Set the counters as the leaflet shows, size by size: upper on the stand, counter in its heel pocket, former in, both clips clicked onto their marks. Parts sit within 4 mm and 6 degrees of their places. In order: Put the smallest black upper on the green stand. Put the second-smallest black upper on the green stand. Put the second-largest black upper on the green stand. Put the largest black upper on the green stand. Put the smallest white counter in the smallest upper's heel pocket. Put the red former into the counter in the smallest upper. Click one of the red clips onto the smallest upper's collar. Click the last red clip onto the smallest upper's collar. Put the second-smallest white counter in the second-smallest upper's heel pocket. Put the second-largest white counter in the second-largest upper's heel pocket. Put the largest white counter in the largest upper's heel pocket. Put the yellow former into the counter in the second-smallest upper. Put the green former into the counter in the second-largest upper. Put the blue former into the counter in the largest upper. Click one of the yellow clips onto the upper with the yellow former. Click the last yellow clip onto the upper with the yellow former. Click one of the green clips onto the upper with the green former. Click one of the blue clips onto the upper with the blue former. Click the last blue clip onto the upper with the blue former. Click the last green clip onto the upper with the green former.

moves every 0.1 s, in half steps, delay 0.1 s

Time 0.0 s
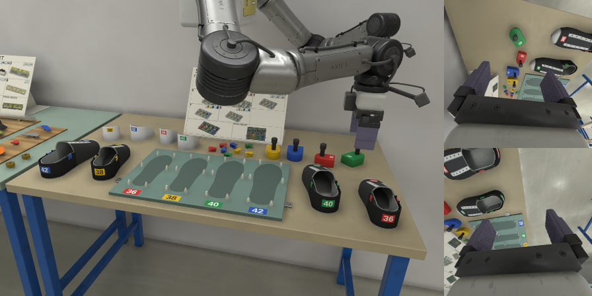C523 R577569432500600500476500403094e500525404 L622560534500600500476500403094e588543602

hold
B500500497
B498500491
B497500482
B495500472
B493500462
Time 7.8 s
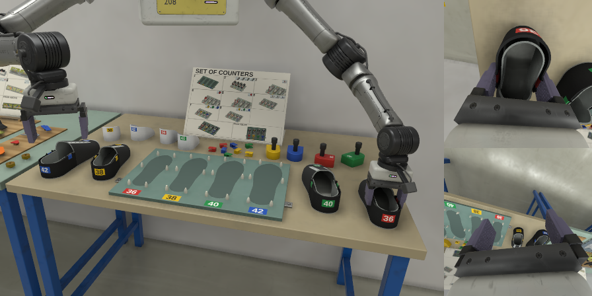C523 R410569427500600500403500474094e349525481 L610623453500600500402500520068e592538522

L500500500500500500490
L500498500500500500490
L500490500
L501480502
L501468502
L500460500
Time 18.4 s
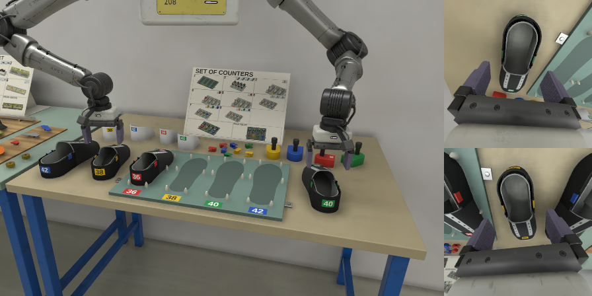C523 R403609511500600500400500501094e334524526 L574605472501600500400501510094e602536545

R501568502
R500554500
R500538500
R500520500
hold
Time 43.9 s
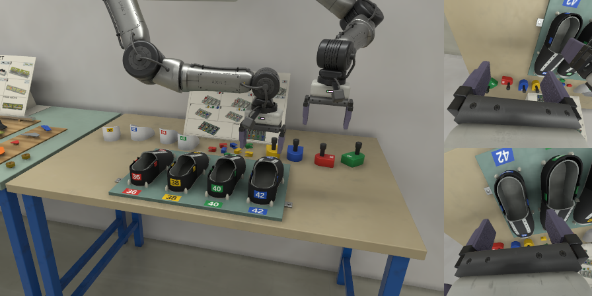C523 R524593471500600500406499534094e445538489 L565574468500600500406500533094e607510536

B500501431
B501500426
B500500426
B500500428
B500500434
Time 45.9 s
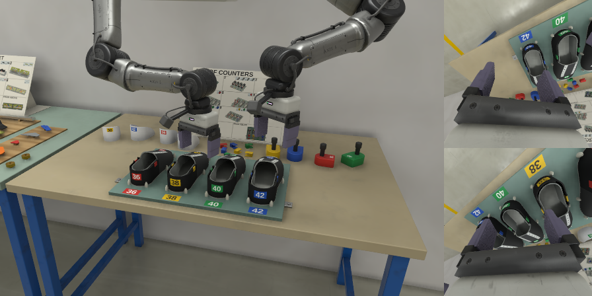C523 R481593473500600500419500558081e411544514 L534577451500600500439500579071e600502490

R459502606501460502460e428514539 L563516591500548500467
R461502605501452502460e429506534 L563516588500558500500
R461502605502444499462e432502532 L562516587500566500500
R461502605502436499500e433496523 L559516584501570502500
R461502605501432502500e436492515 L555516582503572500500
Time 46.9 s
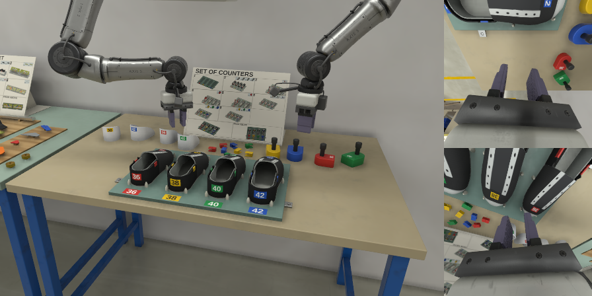C523 R460594527500600499413499451025e379542524 L564585494500600500553500585038e614475502

R461508605502434499500e471492506 L558520582500574500500
R462508604502442499500e476494512 L560522585500568500500
R462510604501450502500e483498520 L562524587500560500500
R461512605501458502500e480504544 L562528587500552500500
R462516604500464500500e468508583 L559532587500544500500
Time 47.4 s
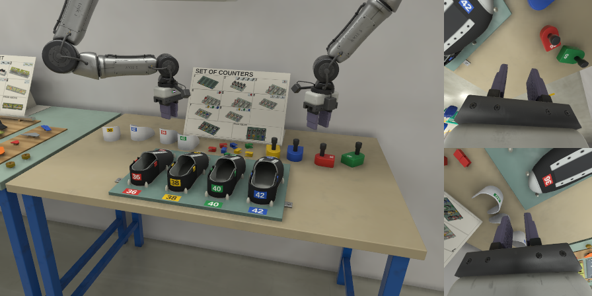C523 R451596552500600500445500417025e374541527 L578591515500600500590500544038e615472505

R463524601500472500500e462506609 L556540584500534500500
R466534590500478500500e469500598 L551548575500526500500
R479544558500486500500e484500558 L535552549500518500500
R490544525500492500500e498500531 L515548521499510498500
R497530505e500500516 L505530503
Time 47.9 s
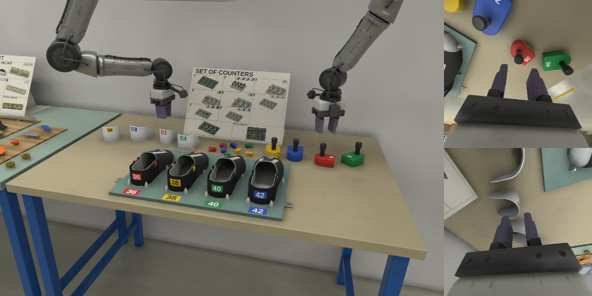C523 R443605573500600500463500407025e366542548 L589602533499600500598501520038e615480510

Re499500508 L502510499502500499500
hold
L500500497500500500500
L500500500
hold
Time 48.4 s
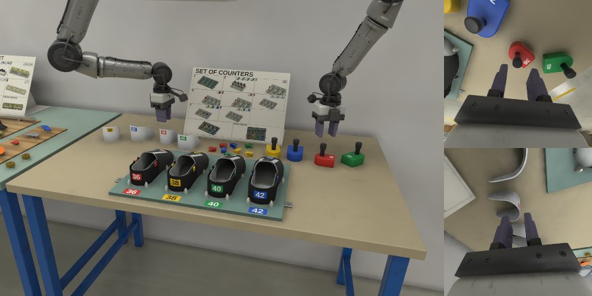C523 R442607573500600500464500407025e366542550 L590605533500600500598500519038e614484511

hold
hold
R499528498500498500500
R497556500
R500558500 L500500500
R501542502
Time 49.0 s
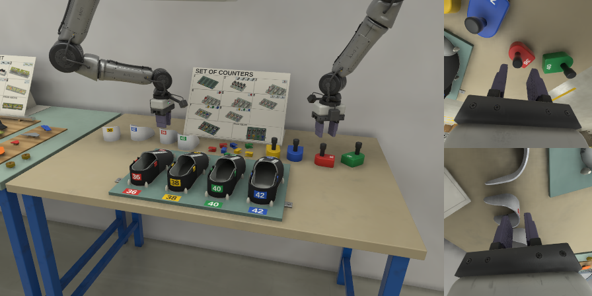C523 R442616573500600500465500406025e368543550 L590605533500600500598500519038e614483511

R498524501
hold
hold
R500498500500500500475
hold
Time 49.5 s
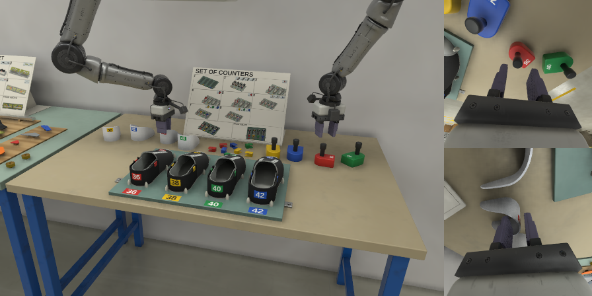C523 R442619573500600500465500406025e369543551 L590605533500600500598500519038e614484511

hold
hold
hold
hold
hold
R500492500
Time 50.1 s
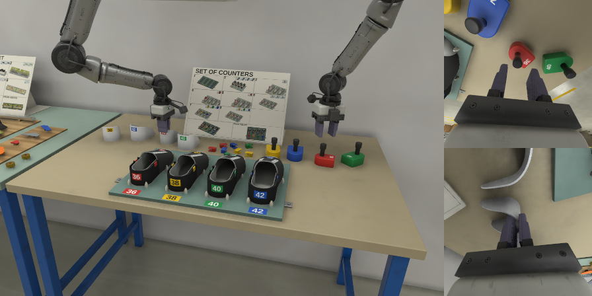C523 R442619573500600500465500406009e369543551 L590605533500600500598500519038e614484511

R500480500e496498493
R500468500
R500462500
R500462500
R500468500
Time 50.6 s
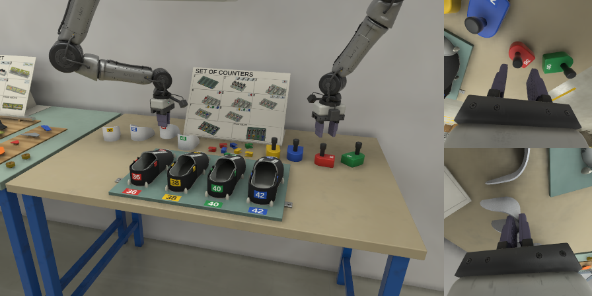C523 R442612573500600500465500406009e367543550 L590605533500600500598500519038e614484511

R502480499
hold
hold
hold
R499478480
R496456459502498499500e484488469
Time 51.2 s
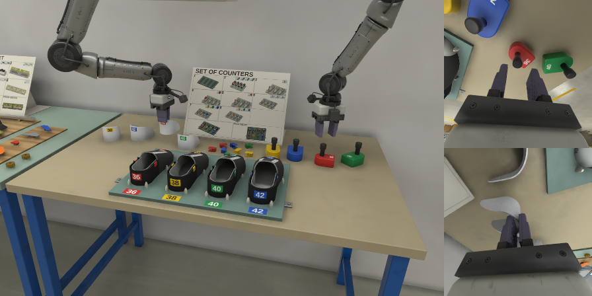C523 R442608573500600500465500406009e366542550 L590605533500600500598500519038e614484511

R491452428e480482452
R491462410503498500500e479480442
R492470402503498500500e481478438
R492476399504496499500e484476435
R493480397504496499500e484472435
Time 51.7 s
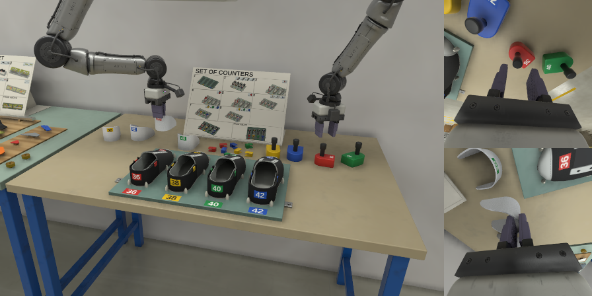C523 R441598555501600502466502406008e362538538 L590605533500600500598500519038e614484511

R493482397504496499500e486470435
R493484397504494499500e488468437
R491486397506494498500e489466438
R489488396506494498500e490464440
R491490397504496499500e494466441
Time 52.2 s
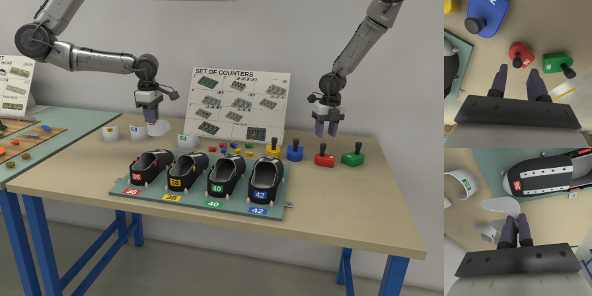C523 R439593525502600507471507404008e358528518 L590605533500600500598500519038e614484511

R492494396504496499500
R494496395503496497500
R492500396503496497500
R491504397
R490514400503498500500
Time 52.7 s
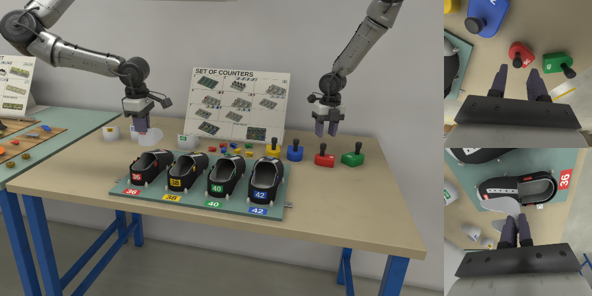C523 R437592500503599511475511404008e359521507 L590605533500600500598500519038e614483511

R493524409
R496536440500498500500
R498540473
R499530496
hold
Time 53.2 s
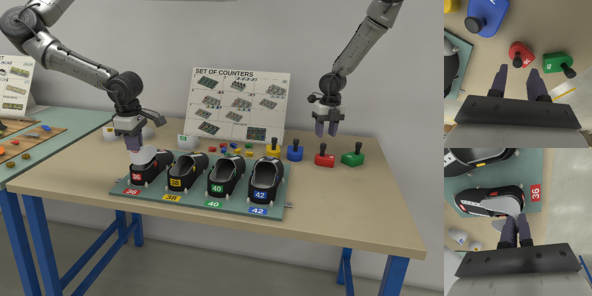C523 R436600481503599512476512404009e365521501 L590605533500600500598500519038e614484511

hold
hold
hold
R500504500502498499500
R500510500500494497500
R499512498
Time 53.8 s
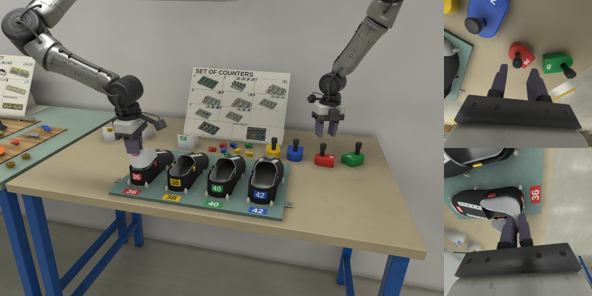C523 R436601481503599512477512404008e365521501 L590605533500600500598500519038e614484511

R499510498
R499508496e505498493
R500508497
R499510498
R501512502
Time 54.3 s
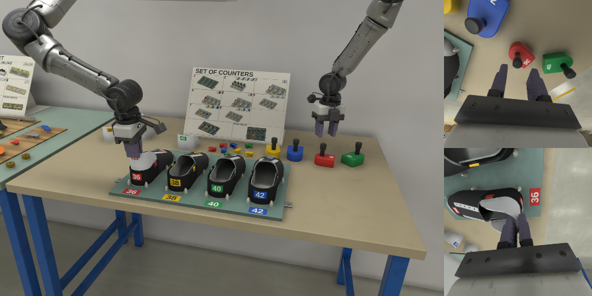C523 R436604481504599512479513403008e366521501 L590605533500600500598500519038e614484511

R503510503496500501500
R503508503493500501500
hold
R500502500497500500500
R500500500
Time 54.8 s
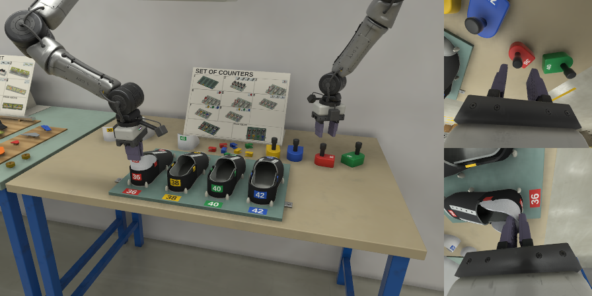C523 R436606481503600509479509403008e366522502 L590605533500600500598500519038e614484511

hold
R500502500498500501500
R500508503493500504500
R502516506487500503500
R502522506487500503500
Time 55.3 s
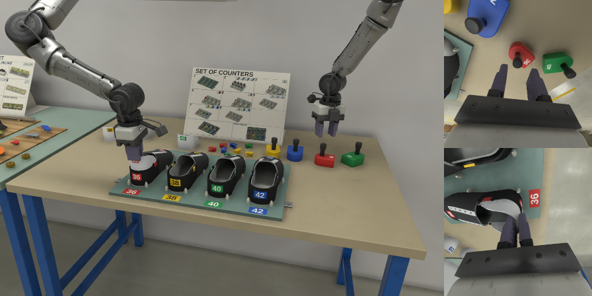C523 R436607482502600505479505402009e366524503 L590605533500600500598500519038e614484511

R501528504
R501530502
R500530500
R500522500
R498514501
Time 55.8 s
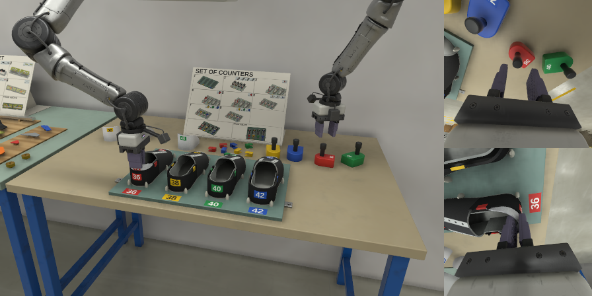C523 R436614483501600501479501402008e369527505 L590605533500600500598500519038e614484511

R500506500
hold
hold
R500504500497500500514
hold
R500504500500500500500
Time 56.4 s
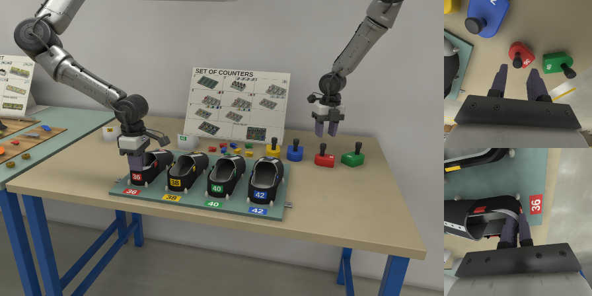C523 R436615483501600500479500402008e369527505 L589605533500600500598500519038e614484511

hold
hold
hold
hold
hold
R501476502 L500528500
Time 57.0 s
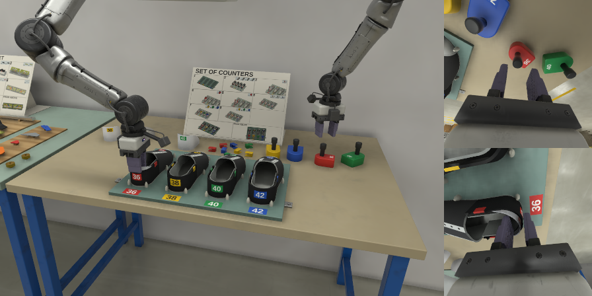C523 R436615483501600500479500402022e370527505 L590605533500600500598500519038e614484511

R504456507500500500508 L498554501
R518450530 L494556500
R538458557e501504504 L497540500499500498462
R558470579500502500500e518518511 L503522500499500498500
R563482588e528530518
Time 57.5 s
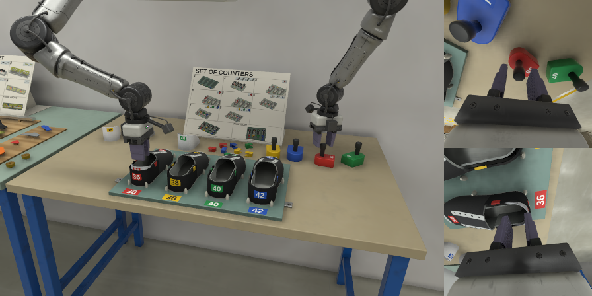C523 R440606489501600500479500402029e367526505 L589615533500600500598500519038e612492514

R563490591e538538523
R564496590e543540526
R565498591e549542529
R564502593500502500500e553542534
R563504591
